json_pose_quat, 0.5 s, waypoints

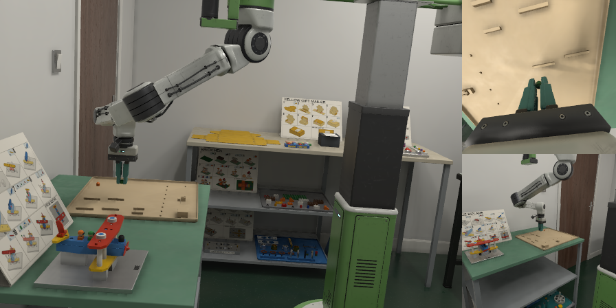R 725 -137 73, 1 0 -100, 100 5 1, 12. Base. Camera 382 1546 528, -2 -98 -20, -100 0 7
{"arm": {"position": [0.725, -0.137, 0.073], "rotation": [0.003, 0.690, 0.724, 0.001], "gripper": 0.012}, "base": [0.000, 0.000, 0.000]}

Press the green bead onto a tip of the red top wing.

{"arm": {"position": [0.701, 0.061, 0.103], "rotation": [0.001, 0.696, 0.718, 0.001], "gripper": 0.000}}
